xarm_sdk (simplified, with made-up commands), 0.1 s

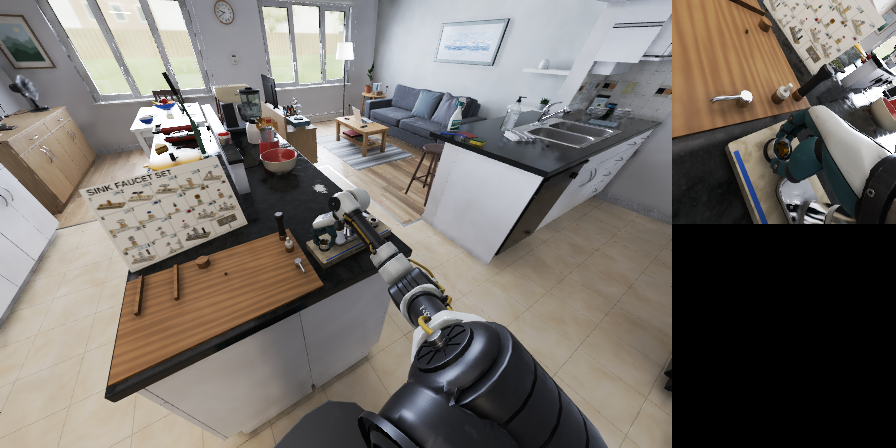R 530 -430 55, 0 0 -100, 88 48 0, 30, tips 15 22 124, 24 66 125, 6 67 125, -10 40 61, -21 39 56. Base. Head -42 38. Camera 58 -63 624, 58 -52 -63, -67 -74 0
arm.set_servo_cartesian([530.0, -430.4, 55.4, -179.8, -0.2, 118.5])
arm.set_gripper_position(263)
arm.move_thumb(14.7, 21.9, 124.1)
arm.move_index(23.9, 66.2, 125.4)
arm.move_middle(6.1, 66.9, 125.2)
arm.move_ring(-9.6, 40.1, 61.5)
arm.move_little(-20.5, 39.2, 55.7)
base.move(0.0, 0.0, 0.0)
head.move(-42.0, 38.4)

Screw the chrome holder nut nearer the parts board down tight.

arm.set_servo_cartesian([530.1, -430.9, 54.5, -179.8, -0.3, 93.5])
arm.set_gripper_position(127)
arm.move_thumb(16.7, 47.9, 117.1)
arm.move_index(21.9, 51.2, 121.4)
arm.move_middle(6.1, 53.9, 120.2)
arm.move_ring(-9.6, 40.1, 58.5)
arm.move_little(-20.0, 40.0, 54.3)
base.move(0.1, 0.0, 0.0)
